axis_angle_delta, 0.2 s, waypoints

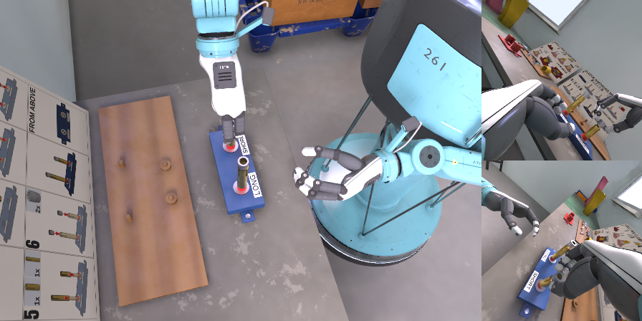R 461 -219 103, 0 -1 -100, 59 81 -1, 23, tips 15 28 124, 23 66 125, 6 66 125. L 399 -86 62, 43 -90 0, -90 -43 0, 31, tips 15 -24 125, 21 -70 125, 4 -70 125. Base. Camera 722 67 720, -32 -32 -89, -74 68 3

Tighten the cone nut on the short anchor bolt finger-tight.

right position: 0.0 0.0 0.0; rotation: 0.00 0.00 1.00 19.1; thumb: 0.0 0.0 0.0; index: 0.0 0.0 0.0; middle: 0.0 -0.1 0.0
left position: 0.0 0.0 0.0; gripper: 3.0; thumb: 0.0 0.0 0.0; index: 0.0 0.0 0.0; middle: 0.0 0.1 0.0
base: 0.0 0.0 0.0
